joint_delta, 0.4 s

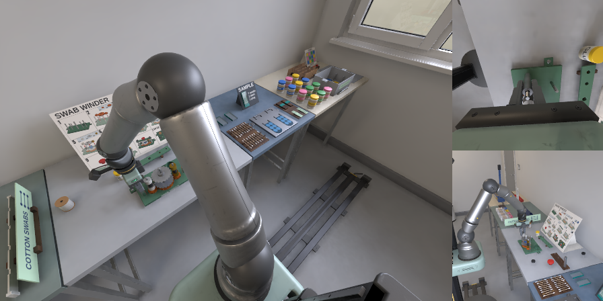R joints 5 27 24 113 -16 43 -61, 490 121 75, 0 0 -100, 100 0 0, 17. Torso joints 444. Base. Camera -6 99 675, 53 -43 -73, -64 -77 0

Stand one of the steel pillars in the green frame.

R500500500500500500500515
